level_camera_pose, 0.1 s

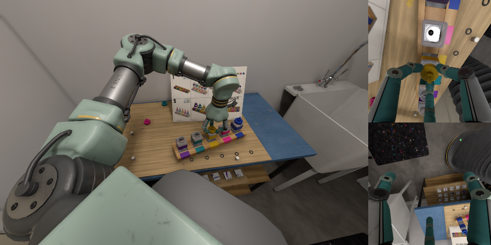R 520 279 -43, 0 100 0, -84 0 54, 142, tips 0 -82 147, 71 41 147, -71 41 147. L 130 439 367, 0 100 0, 85 0 -53, 31, tips 0 23 146, 20 -12 145, -21 -12 146. Base. Head 32 47. Camera 558, 0 73 68, 100 0 0
R630570239500600500416500554142t500500500i500500500m500500500 L533610342500600500585500447031t500500500i500500500m500500500 B500500500 E500500

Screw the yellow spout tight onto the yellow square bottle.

L533610342500600500547500412017t500484493i482511491m521511489
